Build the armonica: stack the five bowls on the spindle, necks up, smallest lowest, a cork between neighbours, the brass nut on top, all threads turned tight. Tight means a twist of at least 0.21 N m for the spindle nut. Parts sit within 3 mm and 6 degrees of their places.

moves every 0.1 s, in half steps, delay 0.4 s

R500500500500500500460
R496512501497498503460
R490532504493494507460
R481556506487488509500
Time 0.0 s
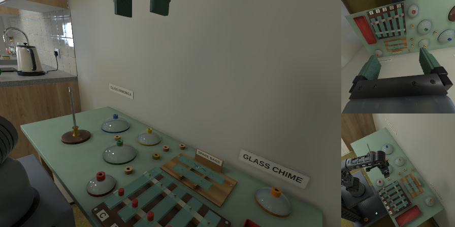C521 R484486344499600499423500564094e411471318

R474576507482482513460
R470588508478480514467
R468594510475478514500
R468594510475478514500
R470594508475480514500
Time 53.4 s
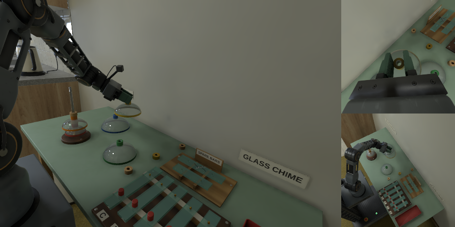C521 R455552434585550515518499402026e412481355

R417422497
R412430498
R404446498
R397466496
R393490492
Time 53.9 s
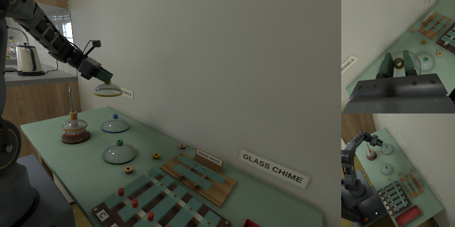C521 R435533433585550515518499402026e406477346

R397510488
R420518489
R444520491
R472512496
hold
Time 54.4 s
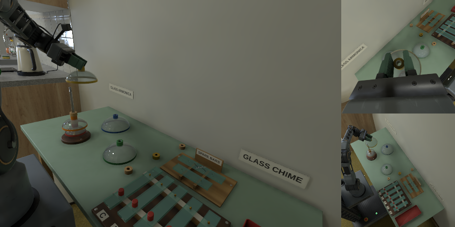C521 R408526431585550515518499402026e398479347

hold
hold
R500520500
R500542500
R500554500
R500554500
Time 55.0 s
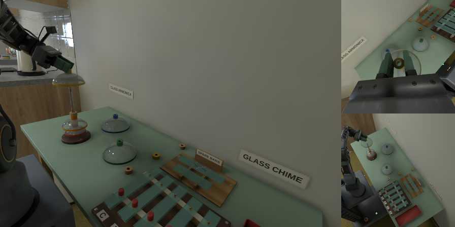C521 R401528430585550515518499402026e395480349

R501542499
R500532500
R500528500
R500532500
R501550501
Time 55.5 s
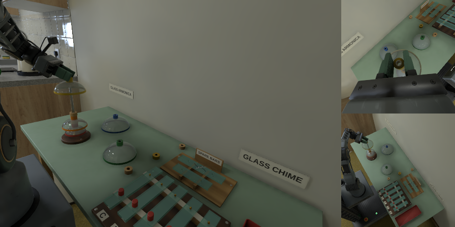C521 R401540430586549515518499402026e393482352

R501566501
R500580503
R500582503500500500500
R501572501
R501558501
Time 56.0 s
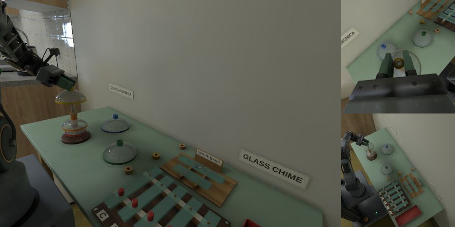C521 R401550430586549515518499402026e391485356

R501540501
R499524501
R499510501
hold
hold
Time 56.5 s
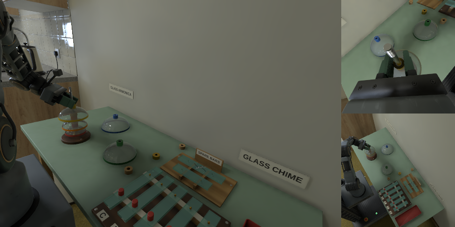C521 R401570430586549515518499402026e387491363

R501504501500500500520
hold
hold
hold
hold
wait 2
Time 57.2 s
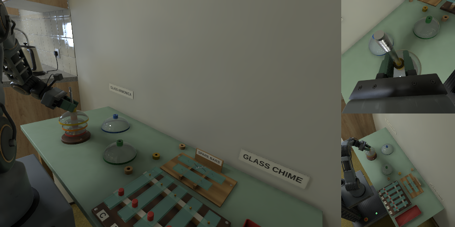C521 R401571430586549515518499402026e387491364

hold
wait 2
R478492496
R455486489500500500503
R444482480
R452482471
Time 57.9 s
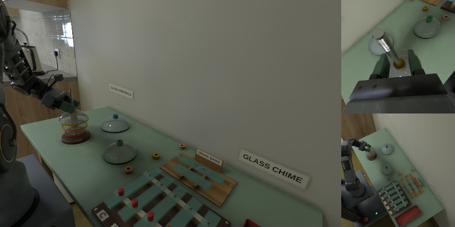C521 R401571430586549515518499402046e387491364

R477488448
R504496427
R527500416
R544502423
R568508441500500500500
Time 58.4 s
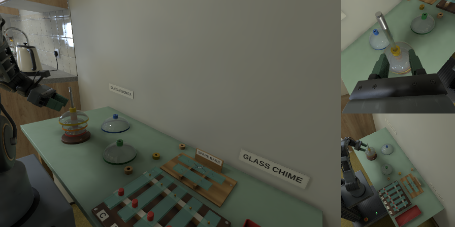C521 R390568421586549515518499402049e383489359

R591516464
R604520484499498501500
R606520495
R607522505500498500500
R607522517500498500500
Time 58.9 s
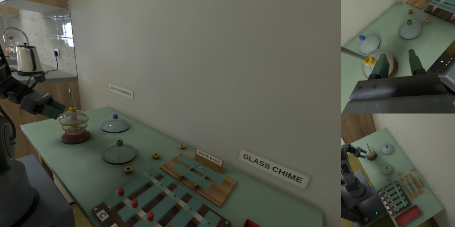C521 R404569405586549516518499402049e391481349

R608522521
R607520520500498500500
R608520518
R608520518500496500500
R608522521
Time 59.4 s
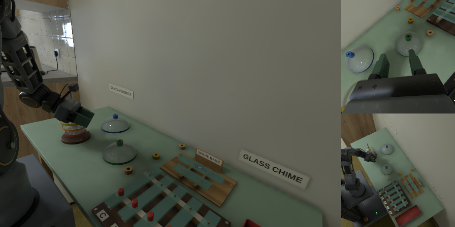C521 R436576408585550517520499402049e402480352

R608522521
R608520521501498499500
R609520520
R609520520500496500500
R608522521
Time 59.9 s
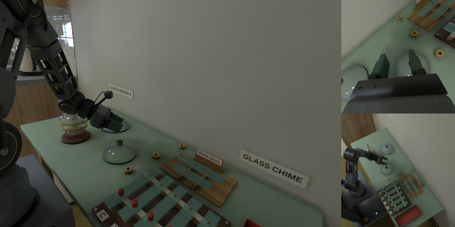C521 R462581412584550518522499402049e415483358

R608520521
R611520521500498497500
R611520521
R609522520501496499500
R607520520
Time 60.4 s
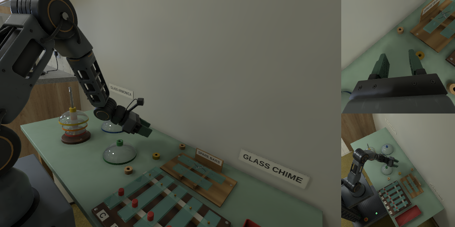C521 R493587417584551520524499403049e430490364

R602518518500498500500
R583514514500498500500
R559510511
R531504507
hold
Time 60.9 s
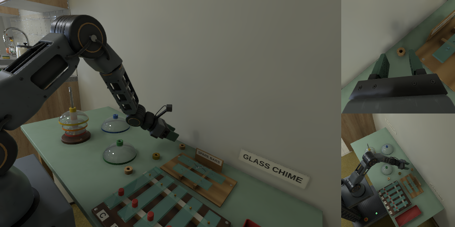C521 R519592421584550521526499403049e446500367

hold
hold
R501514501
R500528500
R500540500
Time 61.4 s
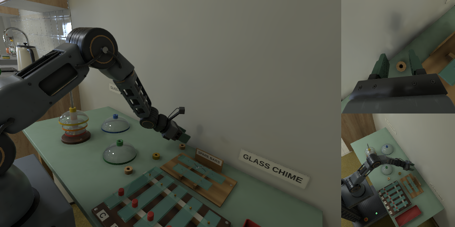C521 R526594422584550522526499404049e450504368

R500540500
R501536499
R501526499
R500514500
hold
